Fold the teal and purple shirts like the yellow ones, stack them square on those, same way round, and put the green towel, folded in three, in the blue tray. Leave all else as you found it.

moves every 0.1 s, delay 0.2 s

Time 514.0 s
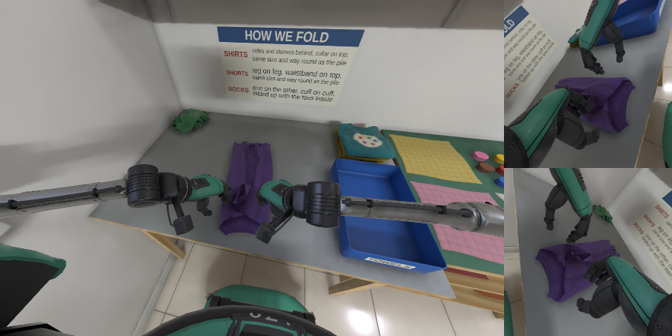C549 R508613300499600502449497586040t515519624i521574625m504574625r488575622l472577609e605556262 L472613303502600502426503433040t515481624i521426625m504426625r488425622l473424609e375544258 E509543

R494534493502503501500 L504533492501497499500
R497529497 L502529497
R499522499 L501522499
R500512500e499502500 L500512500
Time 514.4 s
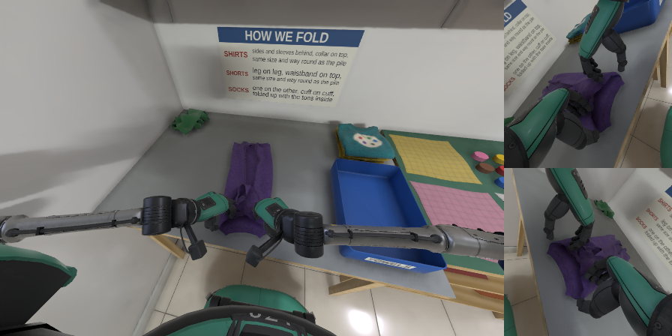C549 R505626296498600505452495588040t515519624i521574625m504574625r488575622l472577609e602565260 L474626299504600503429505430040t515481624i521426625m504426625r488425622l473424609e377551258 E509543

hold
Ri500500501
Rt500500501
Rm499500501
